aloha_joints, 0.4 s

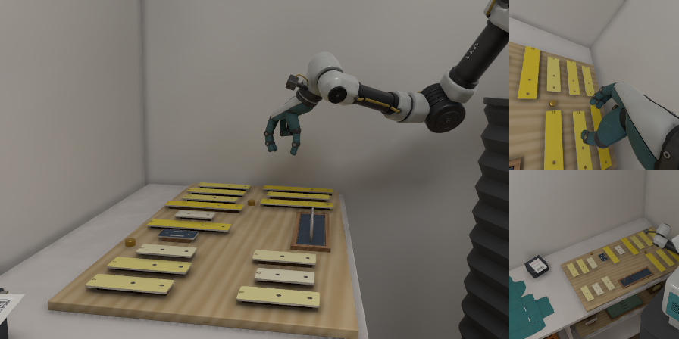R joints 2 37 105 5 -86 61, 421 -488 160, 0 -1 -100, 57 -82 1, 52, tips 15 14 124, 24 80 125, 6 81 125, -10 40 66, -22 39 60. Torso joints 443. Base. Camera 766 654 341, -23 -95 -20, -97 23 2
[0.036, 0.652, 1.829, 0.085, -1.506, 1.070, 0.54, 0.015, 0.014, 0.124, 0.024, 0.080, 0.125, 0.006, 0.081, 0.125, -0.010, 0.040, 0.066, -0.022, 0.039, 0.060, 0.443, 0.000, 0.000, 0.000]

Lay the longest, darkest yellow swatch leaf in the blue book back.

[-0.092, 0.745, 1.861, 0.077, -1.724, 1.560, 0.56, 0.015, 0.012, 0.124, 0.024, 0.081, 0.125, 0.006, 0.081, 0.125, -0.010, 0.040, 0.066, -0.021, 0.038, 0.060, 0.443, 0.000, 0.000, 0.000]
